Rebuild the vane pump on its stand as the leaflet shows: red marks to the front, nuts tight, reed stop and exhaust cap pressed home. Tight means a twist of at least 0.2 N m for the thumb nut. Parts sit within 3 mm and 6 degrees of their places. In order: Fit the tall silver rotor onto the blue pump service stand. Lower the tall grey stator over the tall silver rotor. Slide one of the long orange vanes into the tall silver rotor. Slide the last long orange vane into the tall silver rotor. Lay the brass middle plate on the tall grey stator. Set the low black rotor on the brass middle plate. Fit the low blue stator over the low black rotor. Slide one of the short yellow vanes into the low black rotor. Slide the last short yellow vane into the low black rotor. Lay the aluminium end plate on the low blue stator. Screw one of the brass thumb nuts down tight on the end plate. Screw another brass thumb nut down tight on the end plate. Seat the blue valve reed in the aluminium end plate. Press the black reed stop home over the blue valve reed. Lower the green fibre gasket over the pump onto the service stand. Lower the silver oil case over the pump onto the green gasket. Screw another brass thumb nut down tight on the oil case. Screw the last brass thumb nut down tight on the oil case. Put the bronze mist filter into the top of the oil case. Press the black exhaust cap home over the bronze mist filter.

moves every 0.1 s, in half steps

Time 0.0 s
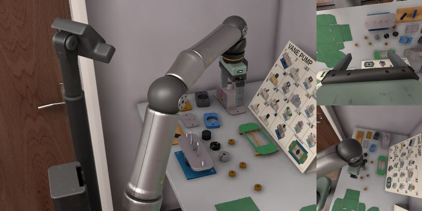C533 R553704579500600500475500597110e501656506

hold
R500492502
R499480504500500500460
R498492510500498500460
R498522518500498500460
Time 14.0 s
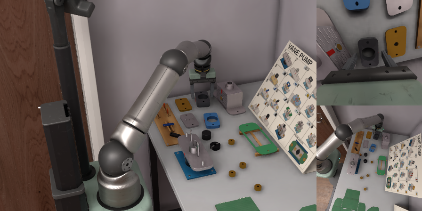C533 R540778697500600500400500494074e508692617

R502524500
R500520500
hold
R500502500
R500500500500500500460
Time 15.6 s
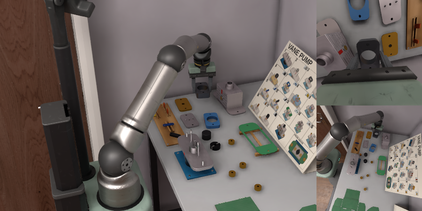C533 R539766692500600500400500493058e506684611

R490452441500496500500
R489458426500494500500
R488462415
R487466409498494500500
R484472402498494502500
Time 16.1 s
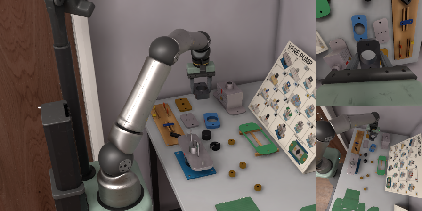C533 R536756671501600500401501489058e499668593

R485476400500494502500
R485478399500494500500
R485478399500494500500
R485478399500494500500
R485478399498494500500
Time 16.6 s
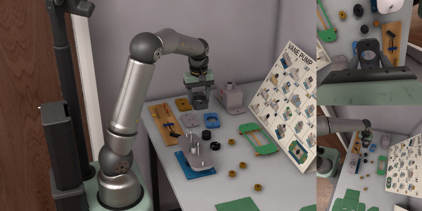C533 R532751643500600501401501483058e485656574

R485480400498494502500
R485480400500494502500
R487480401500494500500
R485480399498494500500
R485482399498494500500
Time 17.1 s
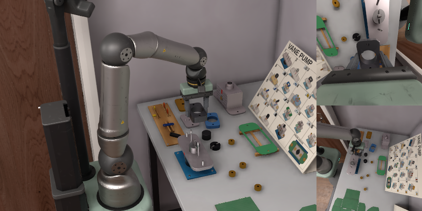C533 R527746615500600500403500477058e463650563

R486484403500496500500
R487488409500496502500
R490498424
R492504443
R495512466
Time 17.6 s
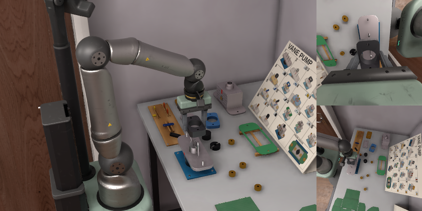C533 R524746593500600500403500474058e448650559

R499516484
R501510494
R500500500
hold
hold
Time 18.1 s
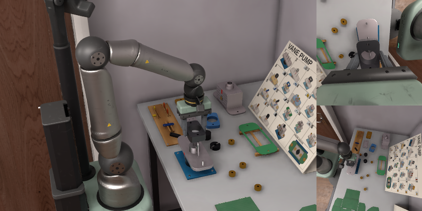C533 R524748591500600500403500474058e449650559

R500502500
R502506500
R502508500
R500508500
R498508500
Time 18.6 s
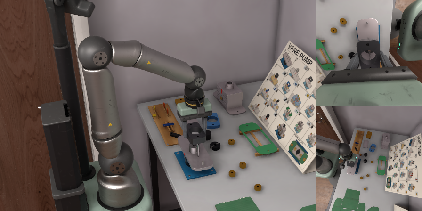C533 R524751591500600500403500474058e451650559

R500508500500500498500
hold
hold
hold
hold
R500512500
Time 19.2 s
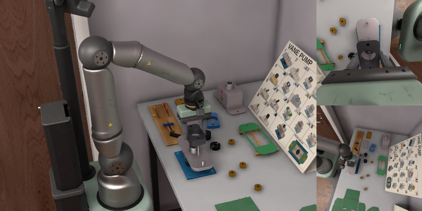C533 R524752591500600500403500474058e451650559

R500528500
R500532500
R500526500
R498518500
R498512500
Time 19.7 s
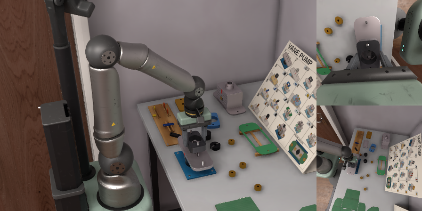C533 R524760591500600500403500474058e456650560

R500512500
R500516500
R500520500
R498520500
R500512500
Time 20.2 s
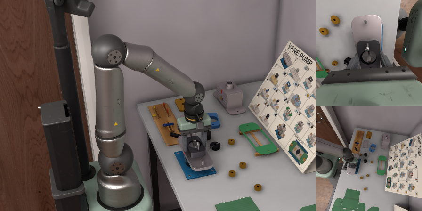C533 R524766591500600500403500474058e461650561

R500504500500500500516
hold
hold
hold
R500498500
R500482500
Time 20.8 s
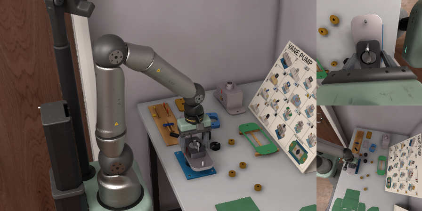C533 R524767591500600500403500474074e461650561

R499466506
R493464521
R487470540
R482478566
R477486587
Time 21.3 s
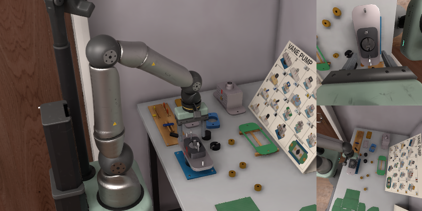C533 R521758600501600500403501475074e457650560

R472494598
R469500604
R471504604
R471508604502500500460
R471508604502500500460
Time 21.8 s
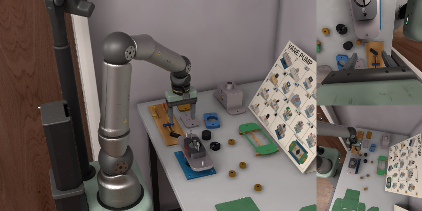C533 R514758628501600500403500475062e468651567

R471508604500500500460
R471510604500500500486
R469510604e559526556
R469508606
R471510604
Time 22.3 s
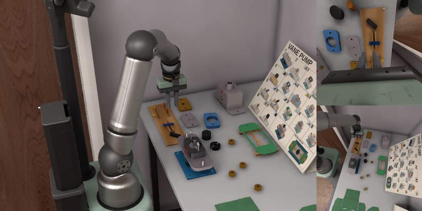C533 R505761658500600499403500475020e485657582

R471514604
R472516600
R475518589
R480520573
R487522550
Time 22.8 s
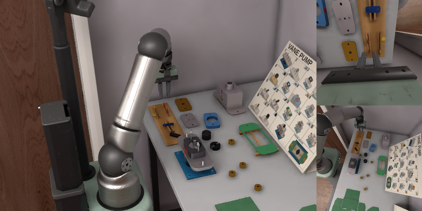C533 R498765683500600499403500475020e492668602

R492522529
R495512511
R499504504
hold
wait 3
R502500498
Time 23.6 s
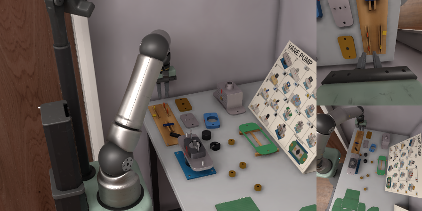C533 R497768687501600500403501475020e492671605

hold
hold
hold
R500512498
R500526498
R500532500
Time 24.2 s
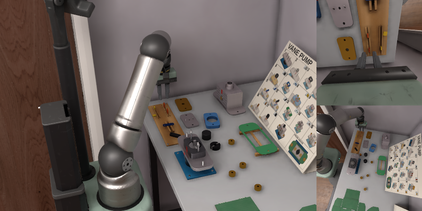C533 R498771687501600500403500475020e493672606

R500530500
R500524500500498500500
R500518500
hold
hold
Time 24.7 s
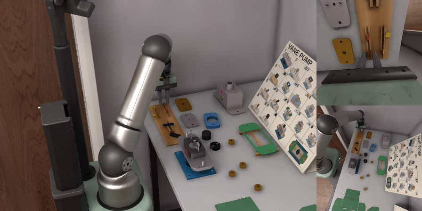C533 R498777687501600500403500474020e494674608

R500500500500500500480
hold
hold
hold
R500498500
R500482500
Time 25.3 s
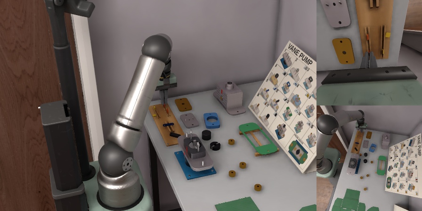C533 R498777687501600500403500474003e494674608

R500462498
R502448492
R503442486
R507440475
R510444463
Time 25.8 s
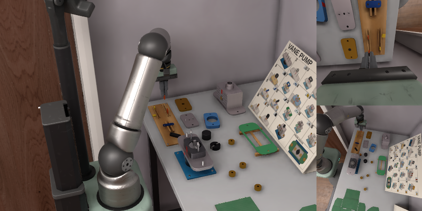C533 R499763683501600500403501474003e491668601

R513450450
R518454438
R522458427
R524464417
R526470407
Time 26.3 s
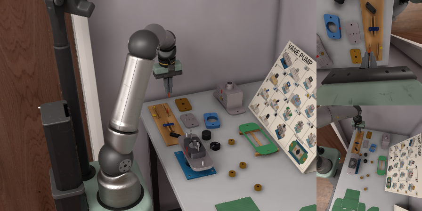C533 R504751665501600500403501474003e484658584

R528474402
R528476400
R528478400
R528478400
R528480400
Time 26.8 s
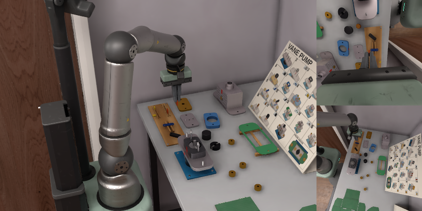C533 R511744638501600500403501474003e466651567

R528482398
R528482400
R527488404
R526496409
R524506419
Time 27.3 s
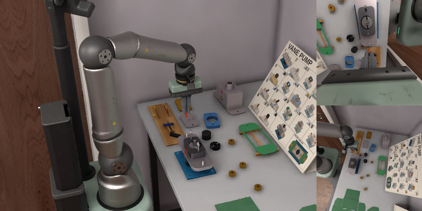C533 R518740611500600500403500474003e450650559

R519514430
R516524444
R512532455
R509542469
R506546483
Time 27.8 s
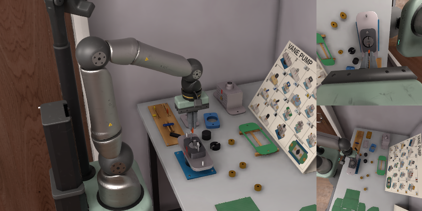C533 R522748596500600500403500474003e450650559

R504542493
R500532498
R500516500
R500504500
hold
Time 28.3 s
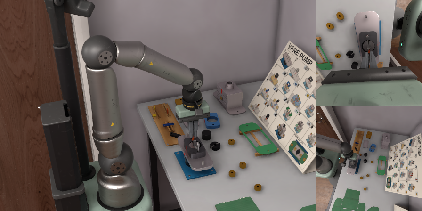C533 R523755595500600500403500474003e453650559

hold
R502504500
R502508500500502500500
R500512500
R500512500
R500512500
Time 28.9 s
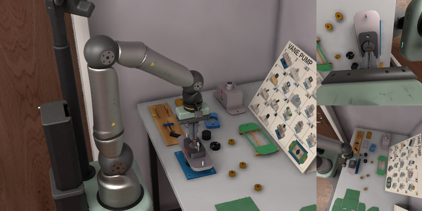C533 R523757595500600500403500475003e455650560

R500510500
R500506500
hold
hold
R500512500
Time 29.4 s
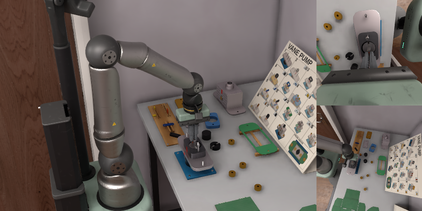C533 R523759595500600500403500475003e456650560

R500520500
R500516500
R500506500500500500513
R500500500
hold
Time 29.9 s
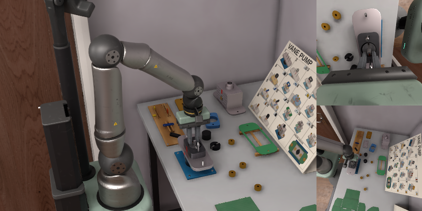C533 R523762595500600500403500475016e458650560

hold
R500496502
R500480502
R500460502
R498450510
